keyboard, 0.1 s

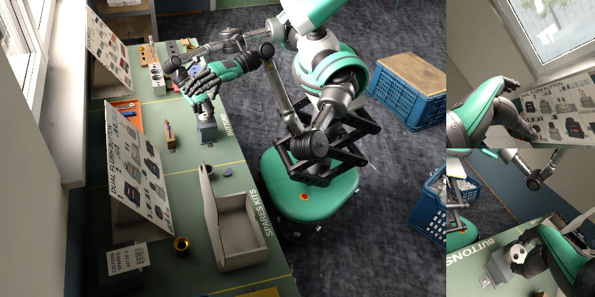R -66 930 1141, 20 98 -2, 68 -15 -72, 40, tips 15 18 125, 24 71 126, 6 74 125, -10 43 56, -22 42 51. L -64 664 911, -57 79 -22, 64 60 48, 96, tips 15 12 123, 21 -106 124, 4 -106 125, -13 -107 122, -28 -104 102. Base. Camera 1047, 0 70 71, 100 0 0

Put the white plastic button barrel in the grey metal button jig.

R> d2 f1 s1 i1 j2 x15
